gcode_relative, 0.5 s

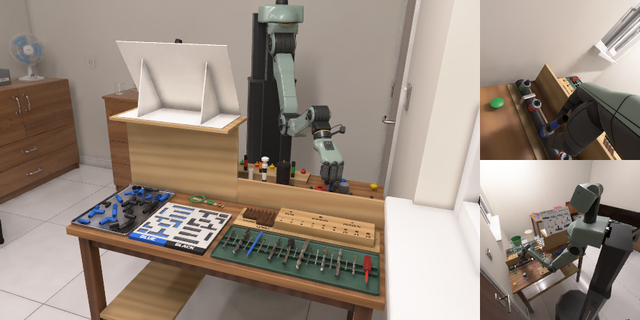R 744 50 90, 2 -1 -100, 100 5 2, 23, tips 19 27 149, 20 86 150, 8 52 90, -13 49 79. Base. Camera 1929 -446 642, -93 12 -35, 13 99 2

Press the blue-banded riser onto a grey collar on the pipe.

G91 G1 X0.0 Y1.7 Z16.6 A0.1 B-0.1 C0.4 S19.8
M100 (thumb) -0.5 0.9 0.1
M100 (index) -0.4 -1.2 -0.1
M100 (base) 0.0 0.0 0.2
